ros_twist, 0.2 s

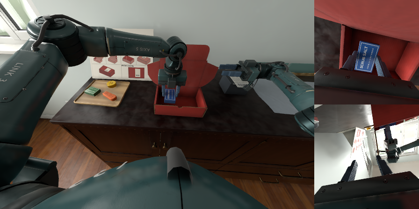R 624 -233 155, 7 100 -7, -100 7 0, 55. L 504 8 73, 10 0 -100, 4 -100 1, 51. Base. Head 9 46. Camera 109 12 400, 69 10 -72, 15 -99 0

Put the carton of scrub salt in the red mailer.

right_twist: {linear: {x: 0.000, y: 0.000, z: 0.000}, angular: {x: 0.00, y: 0.00, z: 0.00}}
right_gripper: {position: 0.055}
left_twist: {linear: {x: 0.006, y: -0.004, z: -0.097}, angular: {x: 0.00, y: 0.00, z: 0.00}}
left_gripper: {position: 0.049}
cmd_vel: {linear: {x: 0.000, y: 0.000}, angular: {z: 0.00}}
head: {pan: 0.00, tilt: 0.00}
